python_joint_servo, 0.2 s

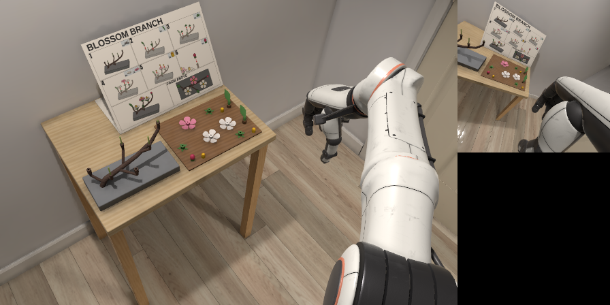R joints 73 -6 113 10 55 -63, 282 -444 293, -6 3 -100, 79 -61 -7, 44, tips 22 20 177, 22 109 178, 9 62 105, -14 57 94, -30 56 85. Torso joints 480. Base. Camera 124 175 997, 34 -52 -79, -81 -59 4
arm.servo_j([1.271, -0.105, 1.973, 0.174, 0.964, -1.099])
arm.gripper.move(0.044)
arm.move_thumb(0.022, 0.020, 0.177)
arm.move_index(0.022, 0.109, 0.178)
arm.move_middle(0.009, 0.062, 0.105)
arm.move_ring(-0.014, 0.057, 0.094)
arm.move_little(-0.030, 0.056, 0.085)
torso.move(0.480)
base.move(0.000, 0.000, 0.000)

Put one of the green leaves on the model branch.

arm.servo_j([1.158, -0.126, 2.010, 0.044, 0.821, -0.718])
arm.gripper.move(0.035)
arm.move_thumb(0.022, 0.026, 0.177)
arm.move_index(0.022, 0.103, 0.178)
arm.move_ring(-0.014, 0.057, 0.093)
